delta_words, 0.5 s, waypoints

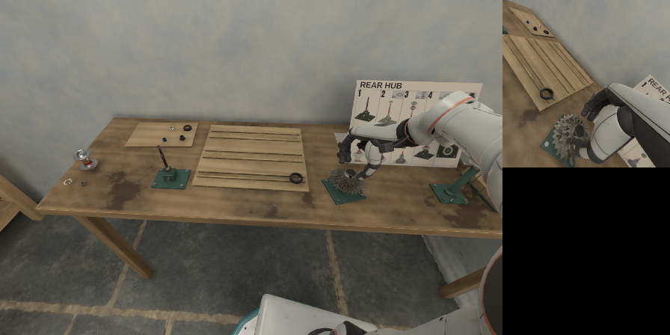R 320 492 472, -1 100 1, -31 -1 95, 56, tips 21 28 176, 33 105 178, 9 105 178, -14 57 94, -31 57 83. Base. Camera 604, 0 72 69, 100 0 0

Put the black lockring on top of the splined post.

R up 15 tipaway 0 close 1t500501500i500500500m500500500r500500500l500499501 B500500500
